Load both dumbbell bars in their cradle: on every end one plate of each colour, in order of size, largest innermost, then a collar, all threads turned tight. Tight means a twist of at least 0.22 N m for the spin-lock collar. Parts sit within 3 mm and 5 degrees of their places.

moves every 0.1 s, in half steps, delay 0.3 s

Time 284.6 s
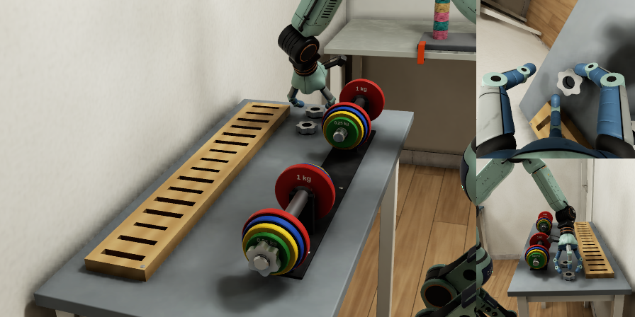C525 R544650655522576562475566429069t500457647i536522647m463521647e576530598

R500504500t500501499i495498498m504498498
Rt500506497i483493494m516493494
Rt500516493i471486486m528486487
Rt500524490i463482480m537482481
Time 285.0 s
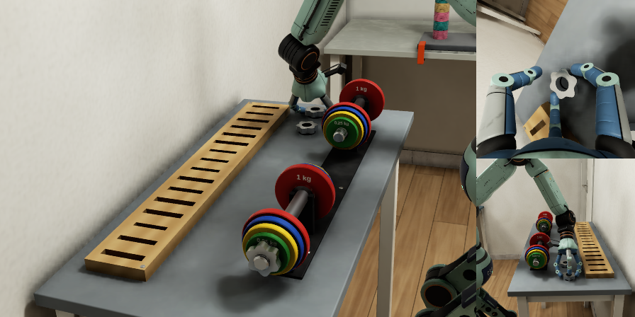C525 R544653655522576562475565429055t500468646i533516648m467517647e575532598

Rt500517492m537485481
Rt500505497i466490483m535490483
Rt500494503i470496488m530495488
Rt500489506i475500492m525499492
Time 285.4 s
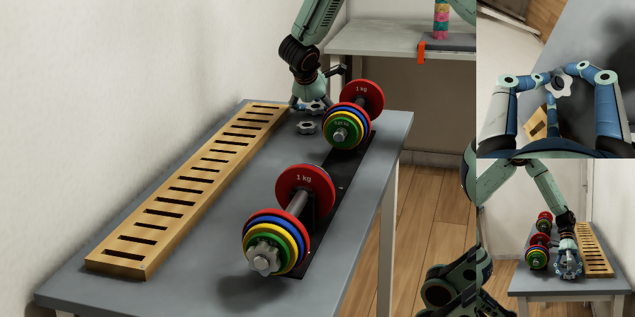C525 R544653655522576562475565429034t500489637i531505644m468506644e574532598

Rt500490505i478501494m522501494
Ri479502494m521501494
Rm521500494
Rt500501499i477498492m524497492
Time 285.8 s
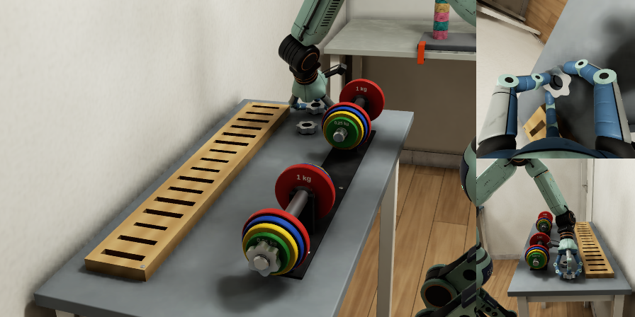C525 R544653655522576562475565429041t500480641i531506645m468507645e574532598

Rt500505498i473495490m527495490
Rt500506498i472494489m529494489
Rt500504498i471494488m529493488
R500490500499500501500t500501500i473495490m528494490
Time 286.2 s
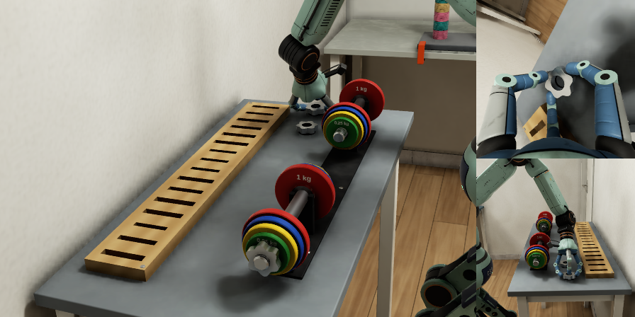C525 R544653655522576562475565429041t500479641i532508645m468508645e574532598

R503472500491502503500t500498501i474496491m526496491
R511458500479502507500t500496501i475497491m525497491
R524458502463502513500t500497501i476497492m524497492
R535464505453504517500t500498501i477497492m523497492
